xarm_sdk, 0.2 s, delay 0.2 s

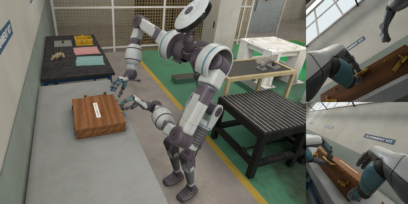R 409 -422 93, 66 36 -65, 58 31 76, 87, tips 21 4 153, 30 112 154, 6 112 154. L 452 -243 65, 91 -23 -34, -33 8 -94, 8, tips 21 -43 153, 30 -72 155, 5 -72 156. Base. Camera 1146 1071 950, -51 -70 -49, -82 57 4
right.set_servo_cartesian([409.3, -421.6, 92.8, 130.9, -0.2, 118.4])
right.set_gripper_position(621)
right.move_thumb(21.2, 4.4, 153.5)
right.move_index(29.6, 111.7, 154.4)
right.move_middle(5.5, 111.8, 154.2)
left.set_servo_cartesian([451.8, -242.7, 64.6, -109.7, -0.1, -103.9])
left.set_gripper_position(59)
left.move_thumb(20.8, -43.2, 153.0)
left.move_index(29.8, -71.8, 154.8)
left.move_middle(5.2, -71.9, 155.8)
base.move(0.0, 0.0, 0.0)

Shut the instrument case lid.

right.set_servo_cartesian([427.0, -398.3, 76.0, 128.2, 0.0, 120.4])
right.set_gripper_position(658)
right.move_thumb(21.4, 1.5, 153.4)
right.move_index(29.6, 113.8, 154.3)
right.move_middle(5.6, 114.5, 154.2)
left.set_servo_cartesian([431.3, -234.5, 71.5, -109.8, 0.0, -104.4])
left.set_gripper_position(150)
left.move_thumb(20.8, -36.0, 153.0)
left.move_index(29.9, -80.5, 154.8)
left.move_middle(5.2, -81.6, 154.9)
